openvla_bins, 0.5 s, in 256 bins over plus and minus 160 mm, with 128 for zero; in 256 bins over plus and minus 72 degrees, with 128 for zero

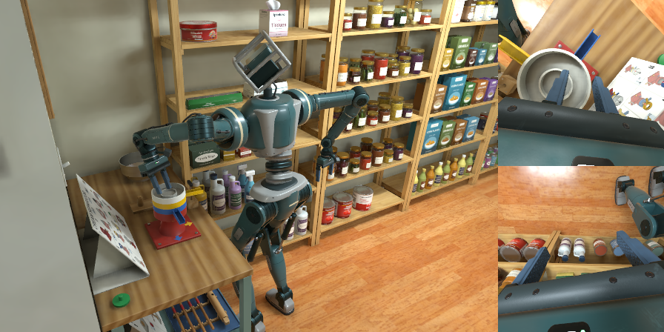R 424 56 2120, 0 90 44, -72 30 -62, 110. L -332 87 1462, 32 92 23, -57 38 -73, 40. Base. Camera 1751, 0 -89 -45

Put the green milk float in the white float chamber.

128 128 128 128 128 128 255 119 150 84 127 70 94 83 128 128 128
